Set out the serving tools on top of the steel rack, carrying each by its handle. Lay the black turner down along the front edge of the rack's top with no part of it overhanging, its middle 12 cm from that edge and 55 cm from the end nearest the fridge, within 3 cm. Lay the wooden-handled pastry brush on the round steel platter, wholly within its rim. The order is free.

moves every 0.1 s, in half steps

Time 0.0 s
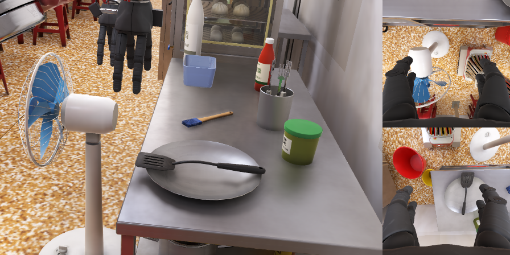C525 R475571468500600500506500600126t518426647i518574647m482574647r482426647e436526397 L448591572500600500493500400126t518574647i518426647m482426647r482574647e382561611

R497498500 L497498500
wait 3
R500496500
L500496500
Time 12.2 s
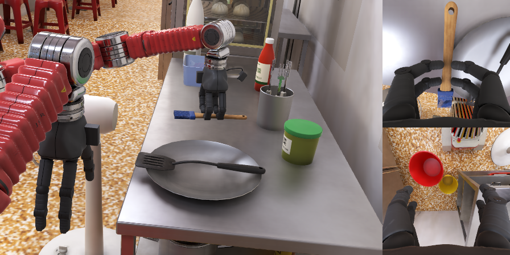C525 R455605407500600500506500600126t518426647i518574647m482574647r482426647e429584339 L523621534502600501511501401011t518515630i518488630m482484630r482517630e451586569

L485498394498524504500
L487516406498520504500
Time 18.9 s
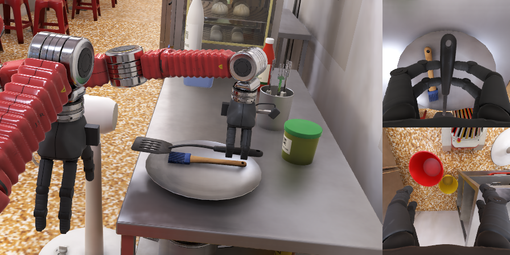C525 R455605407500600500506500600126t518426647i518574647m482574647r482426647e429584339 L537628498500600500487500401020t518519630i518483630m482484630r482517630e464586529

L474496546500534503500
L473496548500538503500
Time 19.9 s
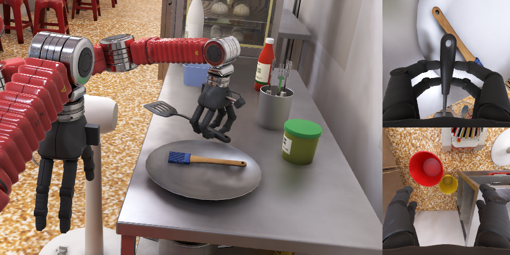C525 R455605407500600500506500600126t518426647i518574647m482574647r482426647e429584339 L523628524500600502425501434020t518519630i518483630m482484630r482517630e455587562

L473494545503536503500
L473496548503538503500
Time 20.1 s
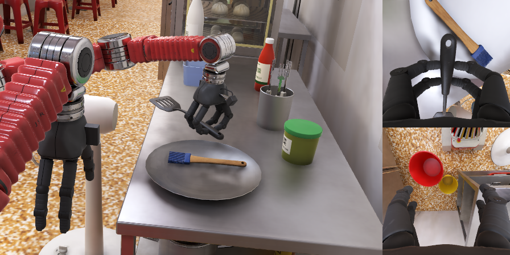C525 R455605407500600500506500600126t518426647i518574647m482574647r482426647e429583339 L520628529499600503416501446020t518519630i518483630m482484630r482517630e453587567

L473496548501538502500
L473496548501538502500
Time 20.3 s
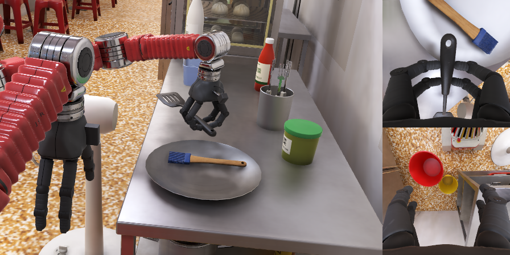C525 R455605407500600500506500600126t518426647i518574647m482574647r482426647e429583339 L518628533499600503411501455020t518519630i518483630m482484630r482517630e450588572

L473496548501538502500
L473496548501538502500
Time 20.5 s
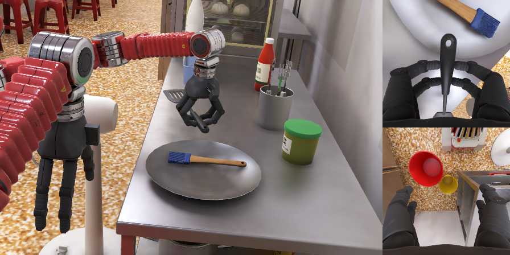C525 R455605407500600500506500600126t518426647i518574647m482574647r482426647e429583339 L515628539499600504404501472020t518519630i518483630m482484630r482517630e447589576

L473498548501538502500
L473500548501536502500
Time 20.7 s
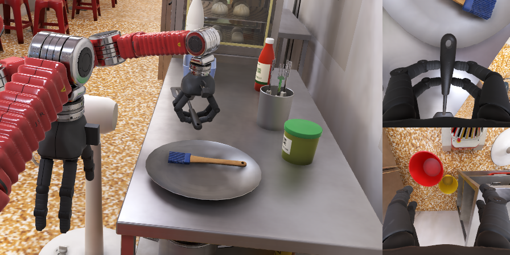C525 R455605407500600500506500600126t518426647i518574647m482574647r482426647e429583339 L512628543500600504402500482020t518519630i518483630m482484630r482517630e444589580

L473506548501536502500
L473516545501532502500
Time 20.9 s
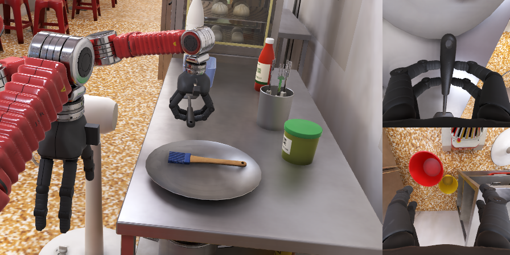C525 R455605407500600500506500600126t518426647i518574647m482574647r482426647e429583339 L509629550500600505400500499020t518519630i518483630m482484630r482517630e440590584

L479536537503520500500
L484556527
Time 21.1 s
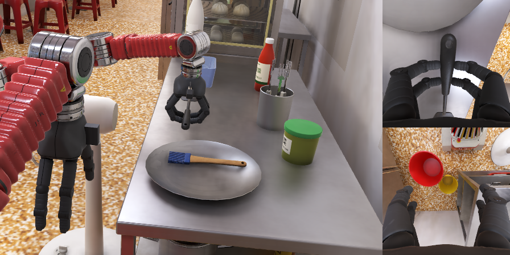C525 R455605407500600500506500600126t518426647i518574647m482574647r482426647e429583339 L507634553500600505400500505020t518519630i518483630m482484630r482517630e437593588

L491560514
L495550504
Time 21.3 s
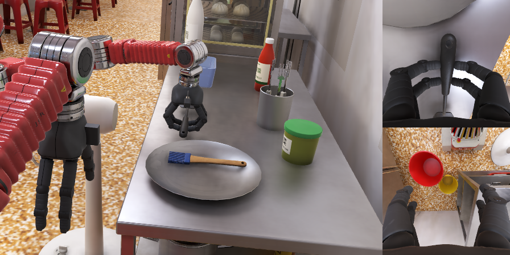C525 R455605407500600500506500600126t518426647i518574647m482574647r482426647e429584339 L506641554500600505400500505020t518519630i518483630m482484630r482517630e435596590

L498534501i500506499m500508496r500491496
L498522501t500497499i500505499m500506497r500493497
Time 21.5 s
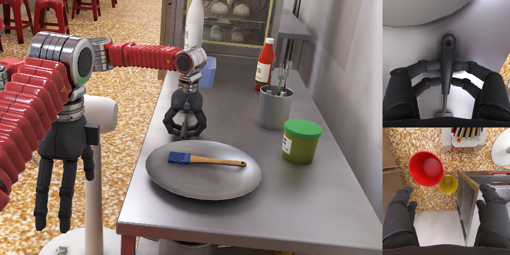C525 R455605407500600500506500600126t518426647i518574647m482574647r482426647e429583339 L506645555500600506400500505020t518519630i518483630m482484630r482517630e435597590

L499510498t500499500i500502500m500502499r500498499
L499504498t500501500i500500499m500499500r500501500
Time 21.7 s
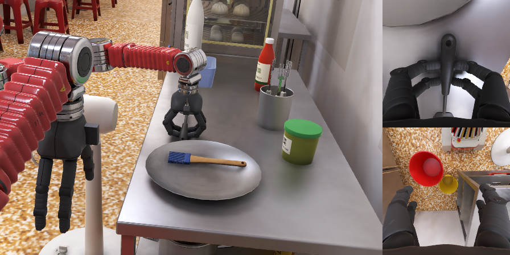C525 R455605407500600500506500600126t518426647i518574647m482574647r482426647e429583339 L506645554500600506400500505021t518520630i518483630m482483630r482517630e435598590

hold
Lt500501500i500499500m500499500r500501500
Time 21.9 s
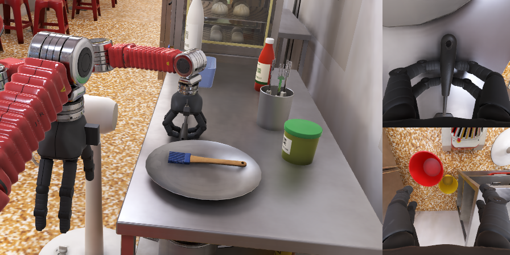C525 R455605407500600500506500600126t518426647i518574647m482574647r482426647e429583339 L506646554500600506400500505022t518521629i518482629m482483630r482518630e435598590

Lt500501500i500499500m500499500r500501500
Lt500504500i500497500m500497500r500503500
Lt500508502i500492501m500492500r500508500
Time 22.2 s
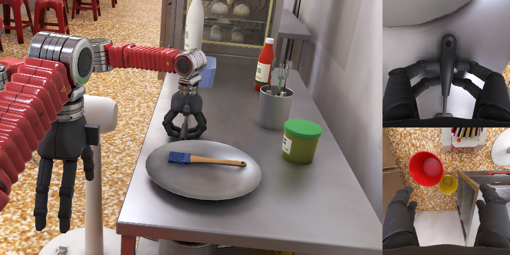C525 R455605407500600500506500600126t518426647i518574647m482574647r482426647e429584339 L506646554500600506400500505024t518522629i518482629m482482630r482519631e435598590

Lt500510502i500489501m500491500r500508500
Lt500509502i500489501
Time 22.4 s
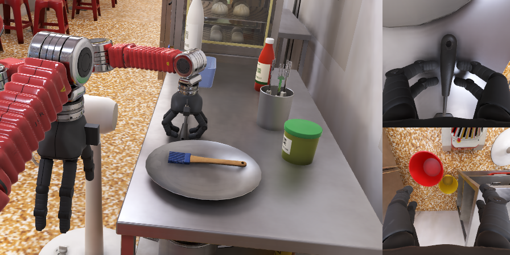C525 R455605407500600500506500600126t518426647i518574647m482574647r482426647e429583339 L506646554500600506400500505034t518526630i518477630m482476630r482524631e435598590

Lt500507502i500491501
L498496501t500507504i500498501m500501500r500499500
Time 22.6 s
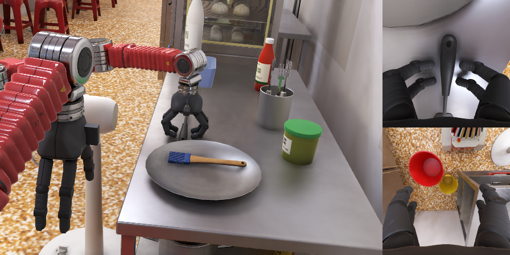C525 R455605407500600500506500600126t518426647i518574647m482574647r482426647e429583339 L506646554500600505400500505043t518530630i518471630m482473630r482527631e435598590

L498480501500500500500t500501503i500506500m500505499r500495499e502488499
L497460500t500499501i500509498m500506498r500494498e499478498
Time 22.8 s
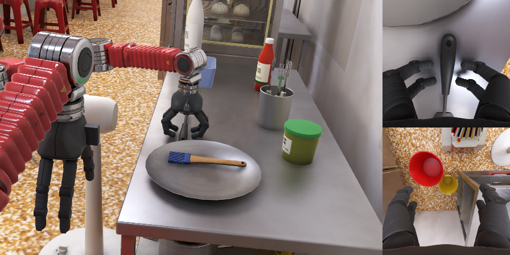C525 R455605407500600500506500600126t518426647i518574647m482574647r482426647e429584339 L506645555500600505400500505046t518533633i518472630m482475630r482525630e435597590

L493442498t500499504i500503504m500500504r500500504
L485432498t500507511i500490512m500487513r500511512
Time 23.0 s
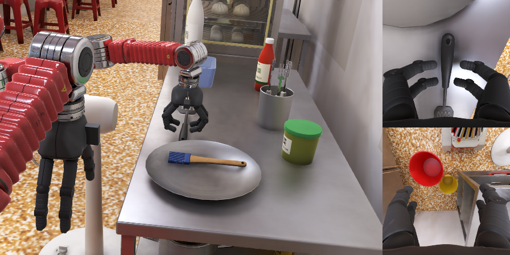C525 R455605407500600500506500600126t518426647i518574647m482574647r482426647e429583339 L506639554500600505400500505039t518531633i518477630m482477630r482523630e435594590

L468430494t500512513i500479516m500482515r500522516
L453426488t500512509m500481512
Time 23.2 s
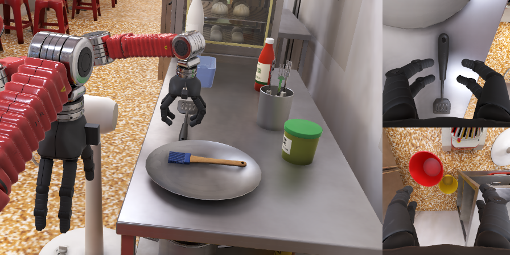C525 R455605407500600500506500600126t518426647i518574647m482574647r482426647e429584339 L503632554500600505400500505057t518538643i518466641m482466641r482534641e433592591

L437422486i500489506r500511506
Re502500499 L434426486i500496502r500504502e469464516
